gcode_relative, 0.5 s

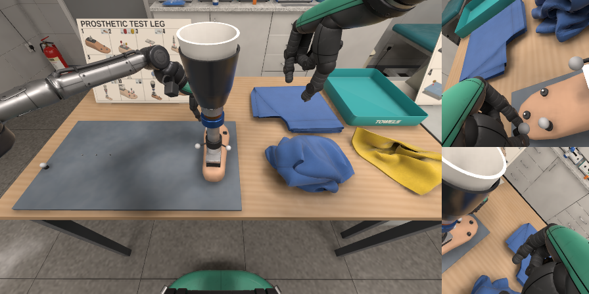R 418 -129 1106, -1 0 -100, 97 26 -1, 24, tips 15 20 124, 15 74 125, 6 44 74, -10 40 66, -22 39 59. L 588 52 887, 0 0 -100, -34 94 0, 3, tips 15 -33 125, 16 -58 126, 7 -44 67, -10 -42 60, -21 -40 54. Base. Head 0 42. Camera 147 0 1268, 64 0 -77, 0 -100 0

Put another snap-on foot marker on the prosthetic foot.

T1 G91 G1 X0.0 Y0.0 Z0.0 A0.0 B0.0 C0.0 S24.7
T2 G91 G1 X-0.5 Y44.6 Z0.6 A0.0 B0.0 C20.6 S0.5
T2 M100 (thumb) 1.1 -4.5 -1.3
T2 M100 (index) 0.9 4.7 -1.6
T2 M100 (middle) -0.5 -1.0 -4.0
T2 M100 (ring) -0.1 -1.2 -3.6
T2 M100 (little) -0.5 -1.8 -3.5
